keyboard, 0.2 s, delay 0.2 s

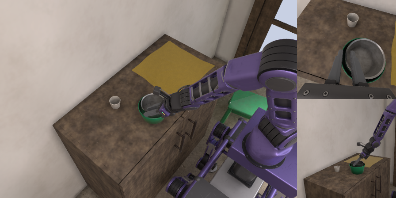R -2 872 585, -58 76 29, 45 0 89, 18. Camera 964, 0 80 60, 100 0 0

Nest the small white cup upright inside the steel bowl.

> a31 r6 w23 q1 z42
